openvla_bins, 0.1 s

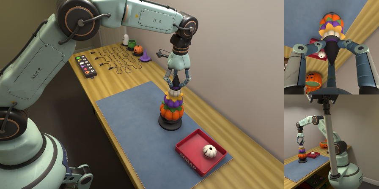R 148 -51 772, 2 75 66, 89 -31 33, 30, tips 0 -23 146, 20 12 146, -20 11 146. Base. Camera 746, -1 -75 -66

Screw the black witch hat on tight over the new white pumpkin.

128 128 128 128 160 156 28 128 128 128 128 128 128 128 128 128 128 128 128
